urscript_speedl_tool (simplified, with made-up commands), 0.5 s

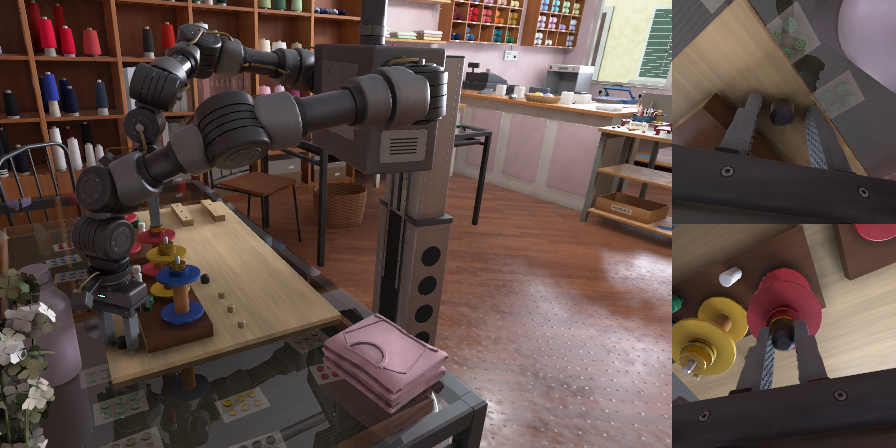R -388 373 965, 0 100 0, -37 0 93, 20. L -377 522 720, 1 100 1, -95 0 32, 42. Base. Camera 548, 1 36 93, 100 -4 0

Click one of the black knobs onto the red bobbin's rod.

right: speedl(in_tool([0.000, 0.000, 0.000, 0.00, 0.00, 0.00]), a=5)
right: rq_move(174)
left: speedl(in_tool([0.000, 0.000, 0.001, 0.00, 0.00, 0.00]), a=5)
left: rq_move(251)
set_base([0.000, 0.000, 0.000])
